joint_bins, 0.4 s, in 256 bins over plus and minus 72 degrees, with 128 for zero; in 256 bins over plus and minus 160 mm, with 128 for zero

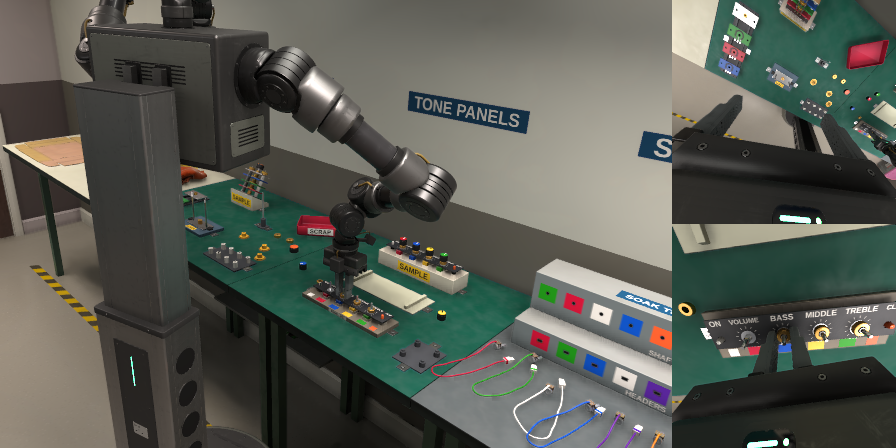R joints 29 50 -75 114 -69 -46 149, 276 -304 44, 0 0 -100, -18 -98 0, 18. L joints 132 35 -133 83 -78 35 130, 564 386 521, 0 0 -100, 0 -100 0, 110. Torso joints 931. Base. Camera -901 -885 778, 82 43 -38, 47 -88 3

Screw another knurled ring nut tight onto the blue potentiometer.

126 128 131 128 127 128 153 0 128 128 128 128 128 128 128 255 128 128 128 128
